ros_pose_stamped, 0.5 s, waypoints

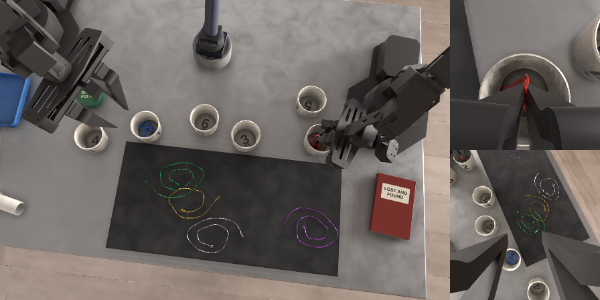R 315 -61 330, 12 43 -90, 97 -24 1, 31. L 180 313 41, -5 -36 -93, -99 14 0, 0. Camera 451 153 831, -23 -7 -97, -24 97 -1
right_pose: {position: {x: 0.3147, y: -0.0612, z: 0.3296}, orientation: {x: -0.766, y: -0.602, z: -0.181, w: 0.135}}
right_gripper: {position: 0.0311}
left_pose: {position: {x: 0.1803, y: 0.3129, z: 0.0411}, orientation: {x: 0.645, y: -0.742, z: 0.121, w: 0.139}}
left_gripper: {position: 0.0000}

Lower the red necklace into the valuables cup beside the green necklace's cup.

right_pose: {position: {x: 0.3147, y: -0.0612, z: 0.3295}, orientation: {x: -0.766, y: -0.602, z: -0.182, w: 0.135}}
left_pose: {position: {x: 0.1794, y: 0.3132, z: 0.0394}, orientation: {x: 0.645, y: -0.742, z: 0.120, w: 0.140}}
left_gripper: {position: 0.0120}
